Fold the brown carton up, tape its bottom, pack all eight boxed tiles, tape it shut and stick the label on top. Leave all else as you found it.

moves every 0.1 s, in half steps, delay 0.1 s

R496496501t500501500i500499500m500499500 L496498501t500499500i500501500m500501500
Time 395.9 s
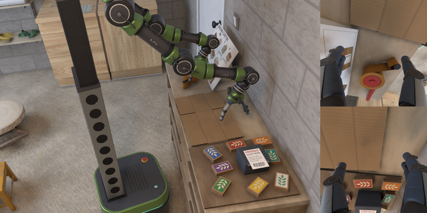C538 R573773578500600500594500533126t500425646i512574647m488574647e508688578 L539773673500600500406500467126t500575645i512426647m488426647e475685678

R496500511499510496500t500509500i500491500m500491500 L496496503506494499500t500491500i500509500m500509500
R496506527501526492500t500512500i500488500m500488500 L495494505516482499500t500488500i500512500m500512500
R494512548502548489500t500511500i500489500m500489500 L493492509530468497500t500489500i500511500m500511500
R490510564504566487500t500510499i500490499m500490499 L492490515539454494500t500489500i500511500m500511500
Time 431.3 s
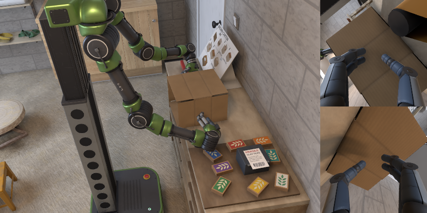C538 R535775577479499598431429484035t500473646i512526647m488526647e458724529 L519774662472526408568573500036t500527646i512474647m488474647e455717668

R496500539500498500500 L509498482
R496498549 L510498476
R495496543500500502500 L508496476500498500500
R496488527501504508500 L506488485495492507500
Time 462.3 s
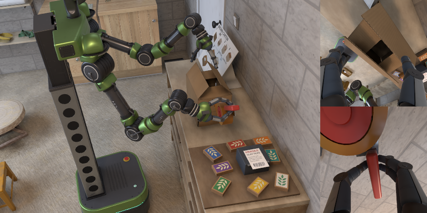C538 R557725533599500517490418556016t500483644i512515646m488516646e445772560 L540723632500600500578500438126t500575646i512426647m488426646e460720660

hold
hold
R497494507 L495498505
R497494509
hold
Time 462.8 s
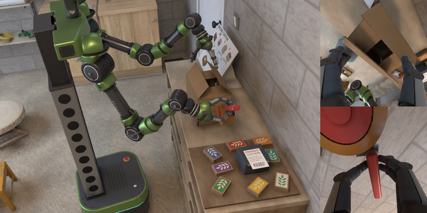C538 R557725533599500517490418557016t500483644i512515646m488516646e446772560 L540723632500600500578500438126t500575646i512426647m488426646e460720660

R497496505502500500500
L496498503
R496496501
hold
R496502501504500499500 L496506501
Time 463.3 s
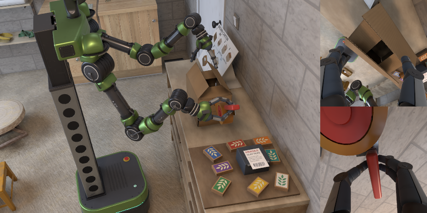C538 R557725534599500517490418556016t500483644i512515646m488516646e446772560 L539723632500600500578500438126t500575646i512426647m488426646e460721660

R498518502510498500500 L498526500500498500500
R498542502521498503500t500519493i500483492 L502552498500500500500
R500568502531498505500 L502574498500510500500
R500588500537496506500 L502582498500518500500
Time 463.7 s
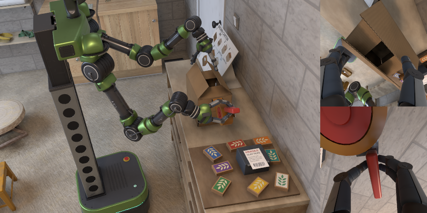C538 R558729534598499518490414550016t500482645i512515646m488516646e444773560 L540728632500600500578500438126t500575646i512426647m488426646e459723661

R500600500541496505500 L500580500500524500500
R500604500543496505500t500521491i500486494m500484494 L500572502500526500500
R500606502546496507500 L500564502500524500500i500502501
R500604502546496507500 L500556502500518500500
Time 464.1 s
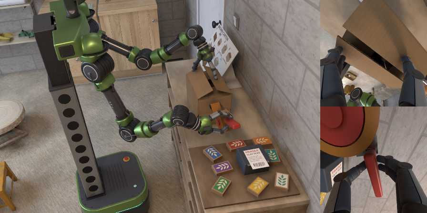C538 R558747534598498520492405529016t500481645i512513645m488516646e437775562 L541741632500600500569500428126t500576645i512424646m488426646e456729662

R500600502543496505500 L498540502i500502501
R501590504537496504500 Lt500499500i500502501
R498570511527498504500 Li500502501
R497548517517498503500 Li500502501
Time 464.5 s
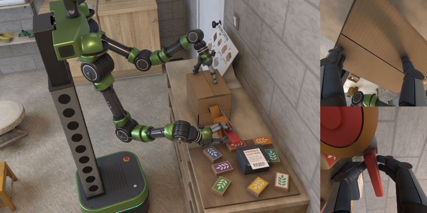C538 R559764534598496521494400506016t500481645i512513645m488516646e433777564 L541746632500600500565500424126t500575645i512425646m488426646e455731663

R493526521
R495506521
R496482515i500488495 Lt500499501
R496466513 Li500504502
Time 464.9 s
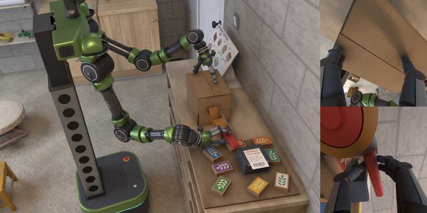C538 R558768536598496521495400501016t500481645i512513645m488516646e430778565 L541746632500600500565500424126t500575645i512424646m488425646e455731663

R496454513 Lm500502501
R496448513 Li500506502
R498446511 Li500507503m500504502
R497442509500500500500
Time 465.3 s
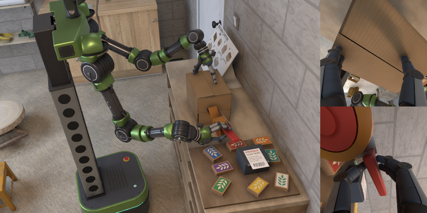C538 R558762537598496521495400501017t500481645i512512644m488517647e431778565 L541746632500600500565500424126t500575646i512423646m488424646e455731663

R498436502491500497500i500490496m500481492 Li500507503
R500422498479500495500 Li500508503m500504502
R499402496462500492500 Li500508503m500505502
R498388500450500492500 L496508499498500500500i500508503
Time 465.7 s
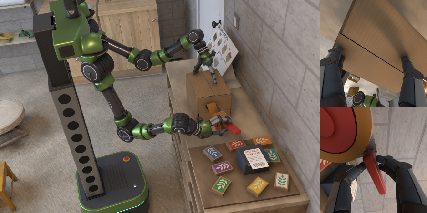C538 R558751538598496522494401510017t500481645i512513645m488517646e434777564 L541746632500600500565500424126t500575646i512424646m488425646e455731663

R496382511443500489500 Li500508503
R494384523439500488500
R492386536439500488500
R489392544437500488500 Li500508502
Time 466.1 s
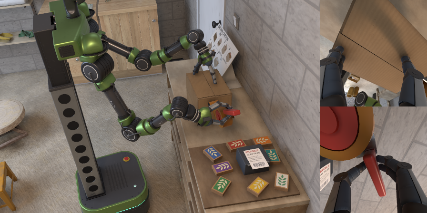C538 R558732540597498523488410542016t500481645i512513645m488517646e441774562 L541746632500600500565500424126t500576645i512425647m488425647e455731663

R487398555437500488500 Lm500505501
R486406563437502488500
R485410569437502486500
R482418576437500486500t500522490
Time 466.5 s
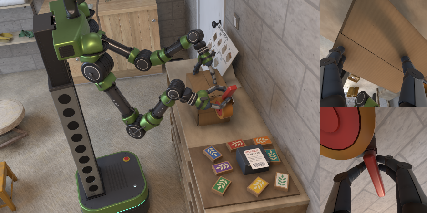C538 R556716549597500523483433572016t500481645i512513645m488517646e447772564 L541746632500600500565500424126t500575645i512427647m488427646e455731663

R481426582437500486500 Lm500504502
R480434588437500486500 Li500505502m500503502
R481442594437500488500
R481450594439500488500
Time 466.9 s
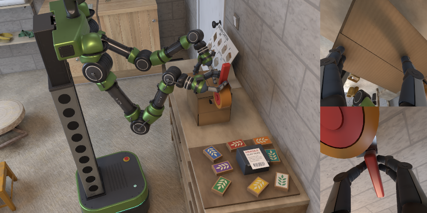C538 R553704562597501523479466592016t500482645i512514645m488517646e451771571 L541746632500600500565500424126t500575646i512427647m488427647e455731663

R482462588447500488500
R482474578456500489500
R485482569464500492500 Li500504502m500503501
R486488563468500493500
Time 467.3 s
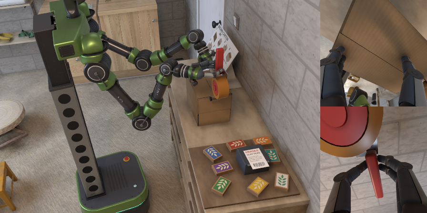C538 R551698577597503522478496597016t500482645i512515645m488517646e451771579 L541746632500600500565500424126t500575646i512427647m488427647e455731663

R486490561473500494500 Lt500499500
R487496557477500496500t500520492i500486495 Li500503502
R489502544483500497500 Lt500499500
R493508530
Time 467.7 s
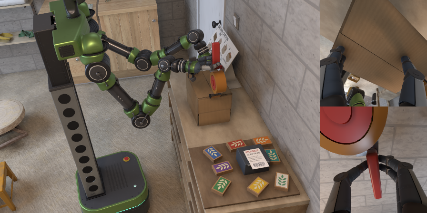C538 R549697587598503521478512597016t500483644i512516646m488517646e448772584 L541746632500600500565500424126t500575645i512427647m488426647e455731663

R495506517 Li500503501
Lm500502501
hold
hold
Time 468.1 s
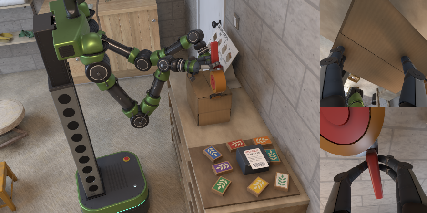C538 R548699589598503521479515597016t500483645i512515646m488517646e446773586 L541746632500600500565500424126t500575645i512427647m488426647e455731663

hold
L496506501i500503500
Li500502500
R496498501
hold
hold
R498498502
Lt500500501m500503500
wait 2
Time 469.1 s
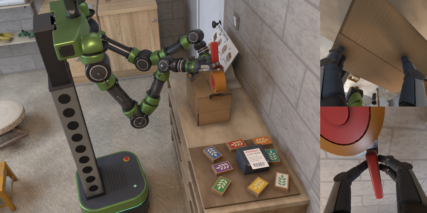C538 R548699589598503521478515597016t500483645i512515646m488517646e446773585 L541746632500600500565500424126t500575646i512427647m488426646e455731663

R500494488502500500500 Li500501501
R503488469504500501500 L496508501m500502501
R507488446512500502500 Lt500500499
R511492429521500503500i500485494
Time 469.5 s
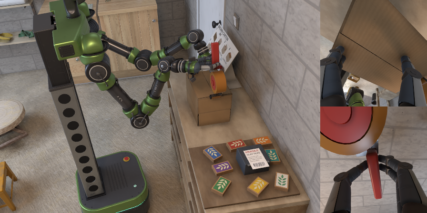C538 R549698586598503521478513597016t500483645i512516646m488516646e447773585 L541746632500600500565500424126t500575646i512426647m488426646e455731663

R516502410533500505500 L496510501
R517512394546500509500
R519524383557500511500 L496508501
R519534379561500512500
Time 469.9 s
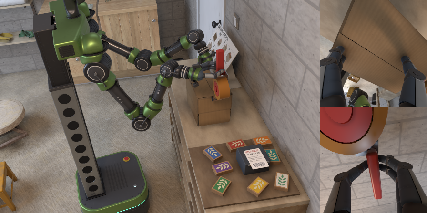C538 R552699571597502522478491597016t500483645i512516646m488517646e450772578 L541746632500600500565500424126t500575645i512426647m488426646e455731663

R519550383565500514500
R517566394567500513500 Lm500502501
R515582406569500513500 Lm500502502
R513594417571500513500 Li500501500
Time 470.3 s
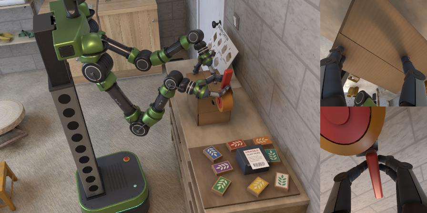C538 R556709551597500523480454586016t500483645i512515646m488517646e451771567 L541746632500600500565500424126t500575645i512426647m488426646e455731663

R510604425571500515500
R509610434569500515500
R507616446567500513500 Lt500500501
R507620456567500513500
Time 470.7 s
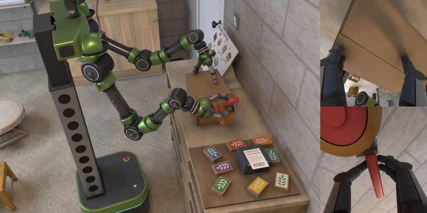C538 R558727539597498523484422560016t500482645i512515646m488517646e444773562 L541746632500600500565500424126t500575645i512426646m488426647e455731663

R503624469565500512500
R501626480561500512500
R499628492559500513500
R498624500555500511500
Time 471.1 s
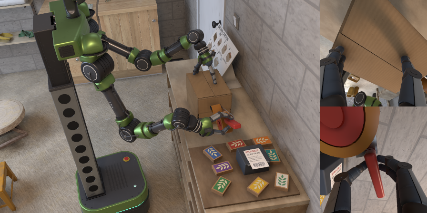C538 R559748533597496522490404528016t500482645i512514645m488517646e437775562 L541746632500600500565500424126t500575646i512426646m488426647e455731663

R496608511546500509500 Lt500501499m500502500
R495586517532500507500
R494554515519500505500 Li500501501
hold
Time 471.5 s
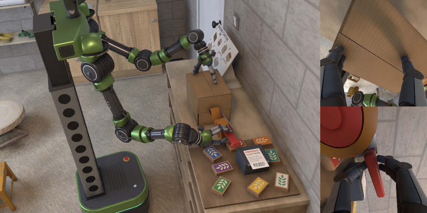C538 R559766535598496521495400504016t500482645i512514645m488517646e432777564 L541746632500600500565500424126t500575646i512426646m488426646e455731663

Rt500521491i500488495
hold
hold
R498496502504500499500
hold
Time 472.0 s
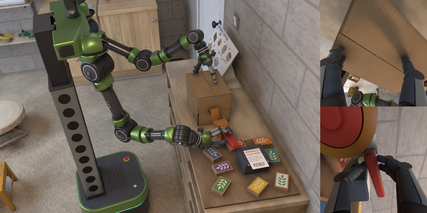C538 R558769535598496522496400502016t500482645i512514645m488517646e431778565 L541746632500600500565500424126t500575645i512426647m488426646e455731663

R499502504509502505500
R499506506516504512500 Li500501500
R498508511521506515500
R498506512519504515500 Lm500502501
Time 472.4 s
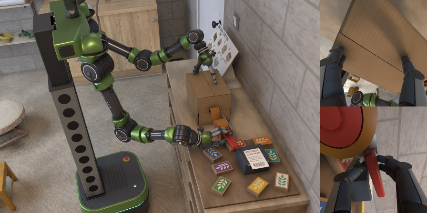C538 R559770536598498520499400496016t500482645i512514645m488517646e431778565 L541746632500600500565500424126t500575645i512426647m488426646e455731663

R496502515514502510500
R497498517
hold
hold
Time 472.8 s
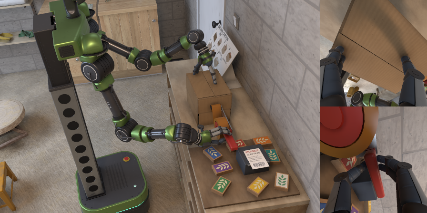C538 R558770537598502518504401490016t500482645i512514645m488517646e432778565 L541746632500600500565500424126t500575645i512426646m488426646e455731663

hold
R496486511 Li500502501
R496476511
R495466509500500500500 Lm500504502
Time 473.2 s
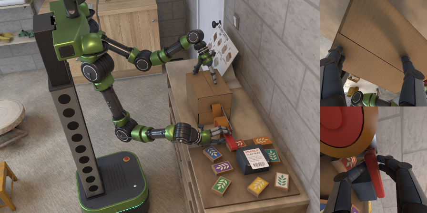C538 R558770538598502518504401489016t500482645i512514645m488517646e431778565 L541746632500600500565500424126t500575645i512425646m488425646e455731663

R497460509 Lt500499500
R497456509 Li500504502
R497456509500498500500 Lm500505502
R497456507 Li500505502m500506502
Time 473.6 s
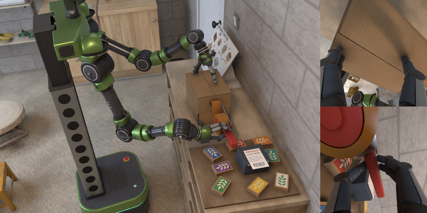C538 R558764538598502517504401490016t500482645i512514645m488517646e433777565 L541746632500600500565500424126t500575645i512424646m488424646e455731663

R497458507500498498500
R497468507 Li500506502m500506502
Lt500500501m500507503
Li500506502
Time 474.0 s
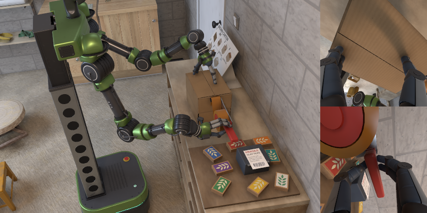C538 R558758538598502518504401491016t500482645i512514645m488517646e435777564 L541746632500600500565500424126t500575645i512425646m488425646e455731663

hold
hold
R499474504492500499500 Li500505502m500507502
R500450500481500497500 Li500505502
R500416500466500493500
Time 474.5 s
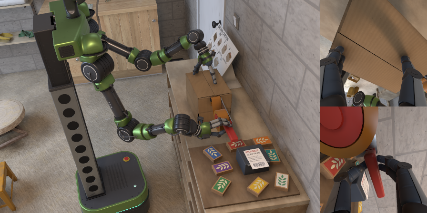C538 R558757538598502518504400492016t500482645i512514645m488517646e435776563 L541746632500600500565500424126t500575646i512426646m488425646e455731663

R498396500456498491500t500522490i500489495 Lm500507502
R497384509448500490500 Lt500500499
R495384517443500489500
R492388528441500487500
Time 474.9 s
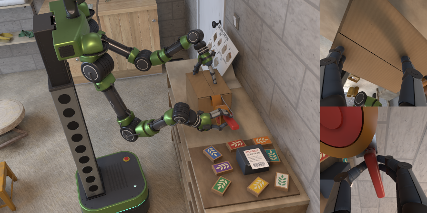C538 R558742538598502518499401516016t500482645i512514645m488517646e440774562 L541746632500600500565500424126t500575646i512426647m488427646e455731663

R490392536439500488500
R487398547439500488500 Lm500506503
R487402555439502488500
R486408563439502488500 Lt500499501
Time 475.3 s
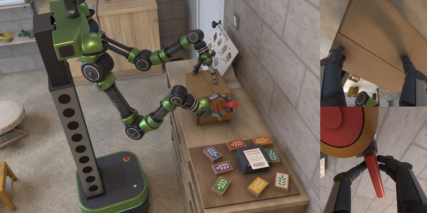C538 R557724544599502517493413550016t500482645i512514645m488517646e447772563 L541746632500600500565500424126t500576645i512426647m488427646e455731663

R485412569439500488500 Lm500505502
R484420576439500488500
R483428582439500488500 Li500504502
R482436586439500488500
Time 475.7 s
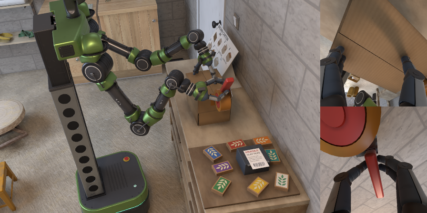C538 R555710555599501516488438577016t500482645i512515645m488517646e452770569 L541746632500600500565500424126t500575645i512426647m488426647e455731663

R480444590439500488500
R480454590443500487500
R480462588447500488500
R482472578456500491500
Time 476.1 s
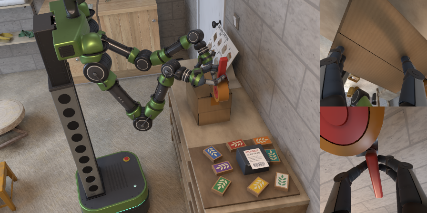C538 R552700569599501516485470594016t500483645i512515645m488517646e453770577 L541746632500600500565500424126t500575645i512426647m488426647e455731663

R485480569464500492500 Li500504501
R486488561470500493500
R487490559475500494500 Lm500505501
R487492557477500496500
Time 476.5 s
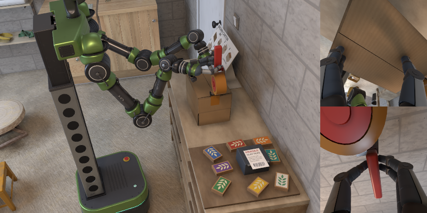C538 R550697582599500516484493599016t500483644i512516645m488517646e451771584 L541746632500600500565500424126t500575645i512426647m488426647e455731663

R488494553481500497500
R492496536488500498500 Lt500499501m500504502
R495496519493500497500
hold
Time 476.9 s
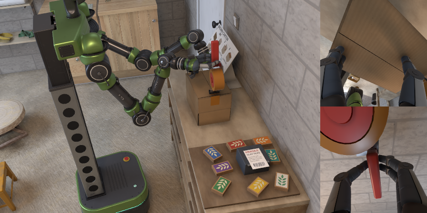C538 R548696590599500515485505599016t500483644i512516646m488517646e449772588 L541746632500600500565500424126t500575645i512426647m488426646e455731663

R498498502498500498500
R498498500 Li500503501
hold
R496498503498496502500 Lt500499500
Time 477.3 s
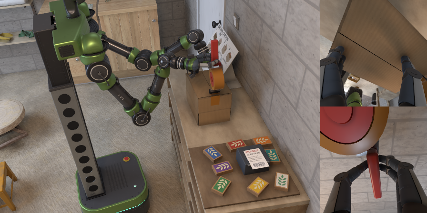C538 R548696591599499515485506599016t500483644i512516646m488517646e448772588 L541746632500600500565500424126t500575646i512426647m488426647e455731663

R495500507495490505500
R495504509495486505500
R495508509495488505500
R495510509
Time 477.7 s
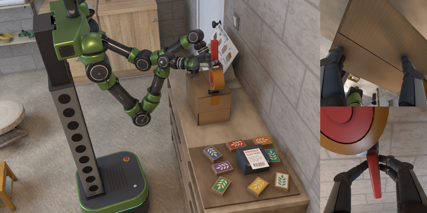C538 R548697592598501520480507598016t500483644i512516646m488517646e448772588 L541746632500600500565500424126t500575646i512426646m488426647e455731663

hold
hold
Lt500500499
hold
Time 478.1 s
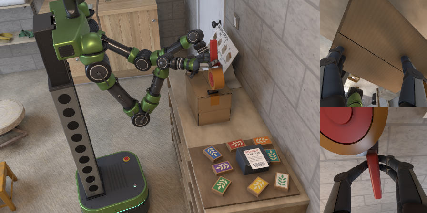C538 R547697593597502523477508597016t500483644i512516646m488517646e448772587 L541746632500600500565500424126t500575646i512426646m488426647e455731663

Li500504502
L498502498m500505501
L498478500t500500501i500504502
L502446500
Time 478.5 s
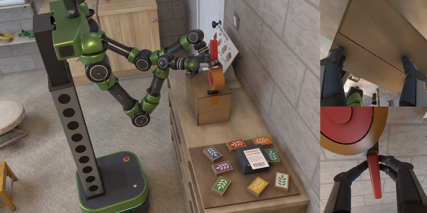C538 R547697593597502523477508597016t500483644i512516646m488517646e448772587 L541746632500600500565501424126t500575645i512426647m488427647e455731663

L515400506499496492500i500502501m500502501
L530362511500492486500i500498499m500497499
L542340511501490482500m500496499
R497504505 L547332502500488478500i500497499
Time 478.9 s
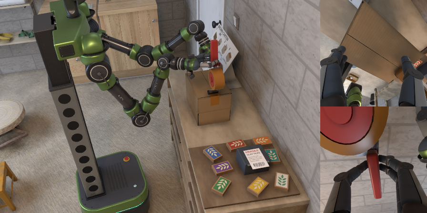C538 R548697593597502523477508597016t500483644i512516646m488517646e448772587 L544730633504600500567497425126t500575646i512428648m488429647e459724662

R496504523498498502500 L542328487500490476500
R491504544500496502500 L531328469498494476500
R486504565 L516328449498500478500
R482504578t500520492i500486495m500481492 L501334433501504480500
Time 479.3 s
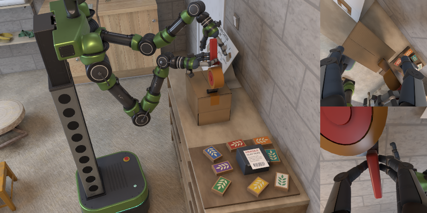C538 R547697597597503524476508597016t500483644i512516645m488517646e448772588 L552701630517599500569488429126t500575646i512426647m488427647e464704660

R481504584 L480346416504508485500
R482504586498500500500 L460368403511512494500
R482504586 L432426406527516514500
R482504586 L410486422543518529500
